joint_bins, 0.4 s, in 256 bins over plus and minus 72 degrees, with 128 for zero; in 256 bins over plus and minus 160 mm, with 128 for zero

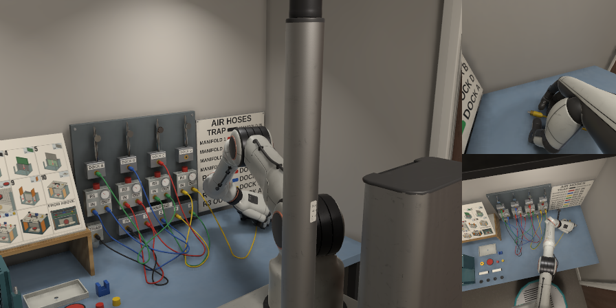R joints 23 70 56 135 -64 -2, 738 -485 -1, 43 -40 -81, -68 -74 0, 10, tips 25 44 155, 25 90 157, 9 62 105, -14 57 93, -31 56 85. Torso joints 579. Base. Camera -507 652 689, 75 -61 -25, -63 -77 -1

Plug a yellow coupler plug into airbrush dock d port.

128 128 128 128 128 128 5 127 132 128 128 123 128 128 128 128 128 128 129 129 127 128 128 128 128 128
